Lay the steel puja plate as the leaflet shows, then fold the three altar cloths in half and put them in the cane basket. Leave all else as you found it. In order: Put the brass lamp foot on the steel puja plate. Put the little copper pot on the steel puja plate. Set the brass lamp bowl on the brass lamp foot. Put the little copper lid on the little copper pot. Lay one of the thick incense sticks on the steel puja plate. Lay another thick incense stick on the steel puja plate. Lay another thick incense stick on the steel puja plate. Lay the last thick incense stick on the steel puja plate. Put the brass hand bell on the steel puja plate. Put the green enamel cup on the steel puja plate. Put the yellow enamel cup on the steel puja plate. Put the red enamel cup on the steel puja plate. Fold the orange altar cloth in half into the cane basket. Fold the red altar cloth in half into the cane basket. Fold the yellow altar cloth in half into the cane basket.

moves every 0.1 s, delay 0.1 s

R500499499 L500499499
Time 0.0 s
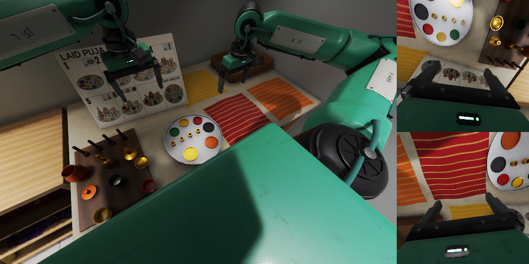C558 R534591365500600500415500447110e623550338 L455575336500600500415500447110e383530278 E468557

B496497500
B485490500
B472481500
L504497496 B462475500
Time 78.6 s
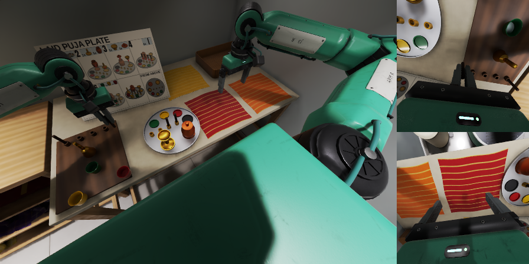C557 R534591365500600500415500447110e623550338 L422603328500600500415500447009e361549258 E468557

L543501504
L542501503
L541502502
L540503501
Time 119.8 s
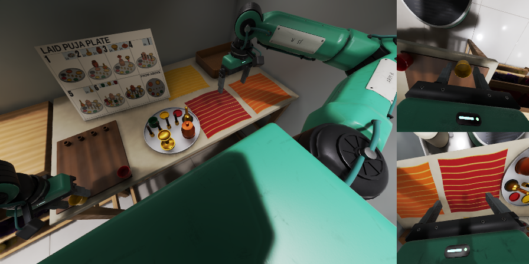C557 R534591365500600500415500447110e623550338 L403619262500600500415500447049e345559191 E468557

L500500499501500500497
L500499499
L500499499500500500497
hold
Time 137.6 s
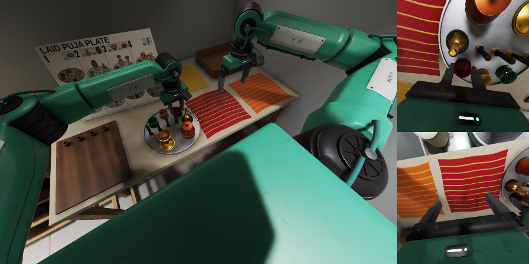C558 R534591365500600500415500447110e623550338 L474620356500600500415500447040e404560295 E468557

hold
L500500499500500500510
hold
hold
hold
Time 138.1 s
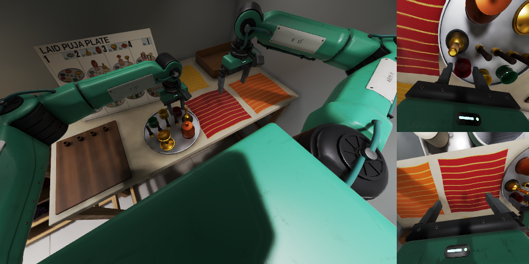C558 R534591365500600500415500447110e623550338 L474620356500600500415500447050e405560295 E468557

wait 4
L499492498
L499484498
L500475499
L500468499500500500503
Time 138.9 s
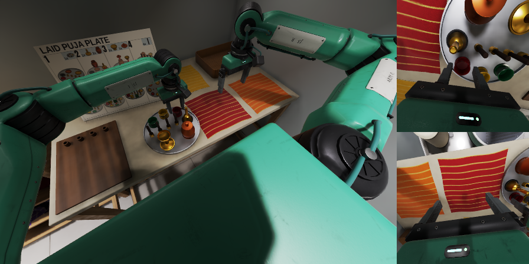C558 R534591365500600500415500447110e623550338 L474612356500600500415500447052e404557295 E468557

L500463498
L500461496500500500504
L500460494
L500460492
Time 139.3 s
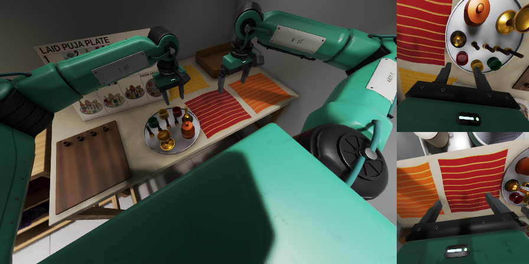C558 R534591365500600500415500447110e623550338 L474595355500600500415500447057e404548295 E468557

L499464491
L499470492500500500503
L500478494
L500485495
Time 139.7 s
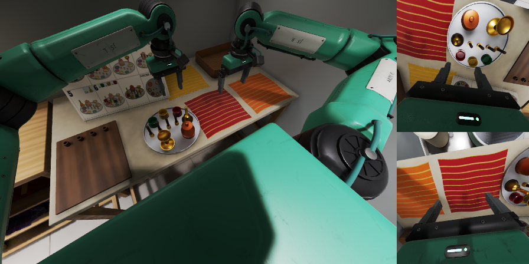C558 R534591365500600500415500447110e623550338 L474584352500600500415500447060e403541294 E468557

hold
L499498498
hold
hold
L500498499
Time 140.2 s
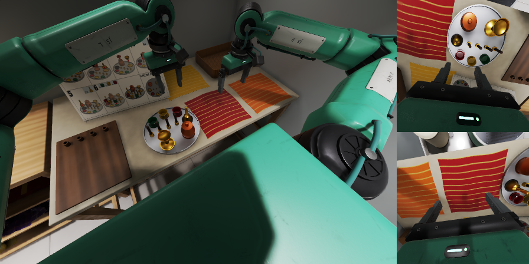C558 R534591365500600500415500447110e623550338 L474583352500600500415500447060e403540293 E468557

R500494499e499496501 L500494499e502496501
R500487499e499489501 L500488499e501488500
R499480498e499483501 L500480498e501482500
R499476498e499481501 L499476498e501480500
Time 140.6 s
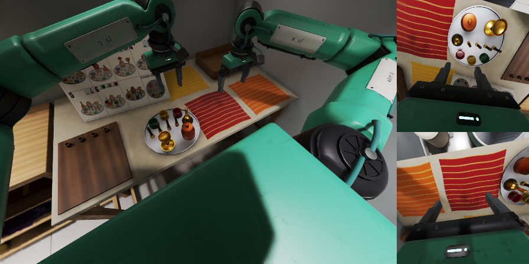C558 R534590365500600500415500447110e623551338 L474581352500600500415500447060e403541293 E468557

R500477498e499482501 L499477499e501481501
R500478499e499481501 L500479499e501481501
R500477499e499478501 L500477499e501479501
R500477499e499477501 L500477498e501478501
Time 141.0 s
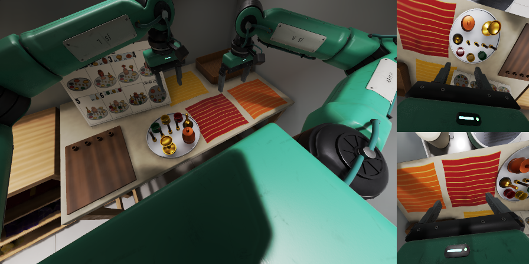C558 R534590365500600500415500447110e622550338 L474581352500600500415500447060e403540293 E468557

R500477498e499477501 L500476498e501478500
R499478498e499479501 L500478498e501480501
R499480499e500479501 L499481499e501481501
R500487499e500482500 L499487499e500486501
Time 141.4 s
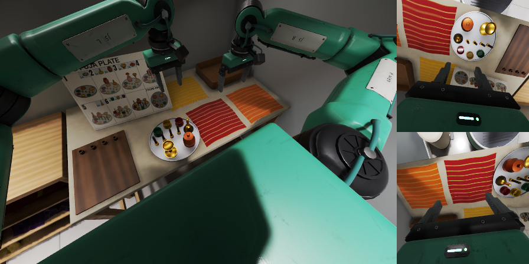C558 R534590365500600500415500447110e622550338 L474582352500600500415500447060e403540293 E468557

Le501494501
hold
hold
hold
